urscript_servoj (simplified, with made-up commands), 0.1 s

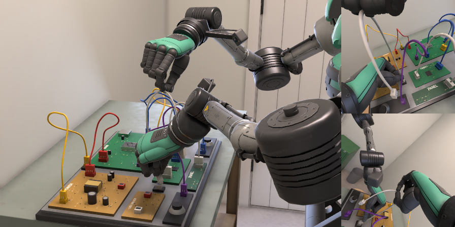R joints 55 23 -47 114 65 -57 -14, 446 115 238, 24 43 -87, 15 87 47, 0, tips 18 38 107, 20 51 108, 6 44 67, -10 41 59, -22 41 54. L joints 66 66 -82 130 33 -52 87, 446 115 68, 3 -37 -93, -100 -3 -2, 0, tips 23 -49 124, 16 -55 126, 6 -44 66, -10 -42 59, -21 -41 53. Torso joints 249. Base. Camera 183 1012 514, 25 -91 -32, -97 -26 0
right: servoj([0.9594, 0.4030, -0.8247, 1.9919, 1.1296, -0.9926, -0.2457])
right: rq_move(255)
right: set_thumb([0.018, 0.038, 0.107])
right: set_index([0.020, 0.051, 0.108])
right: set_middle([0.006, 0.044, 0.067])
right: set_ring([-0.010, 0.041, 0.059])
right: set_little([-0.022, 0.041, 0.054])
left: servoj([1.1479, 1.1577, -1.4269, 2.2679, 0.5807, -0.9112, 1.5200])
left: rq_move(255)
left: set_thumb([0.023, -0.049, 0.124])
left: set_index([0.016, -0.055, 0.126])
left: set_middle([0.006, -0.044, 0.066])
left: set_ring([-0.010, -0.042, 0.059])
left: set_little([-0.021, -0.041, 0.053])
set_torso([0.249])
set_base([0.000, 0.000, 0.0000])

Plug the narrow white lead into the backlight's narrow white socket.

right: servoj([0.9601, 0.4027, -0.8243, 1.9906, 1.1312, -0.9926, -0.2469])
right: set_thumb([0.018, 0.042, 0.105])
right: set_index([0.019, 0.047, 0.106])
left: servoj([1.1442, 1.1530, -1.4322, 2.2637, 0.5809, -0.9117, 1.5186])
left: set_thumb([0.015, -0.054, 0.122])
left: set_index([0.018, -0.042, 0.122])
left: set_middle([0.006, -0.044, 0.069])
left: set_ring([-0.010, -0.042, 0.060])
left: set_little([-0.021, -0.040, 0.055])
set_base([0.000, 0.000, 0.0002])
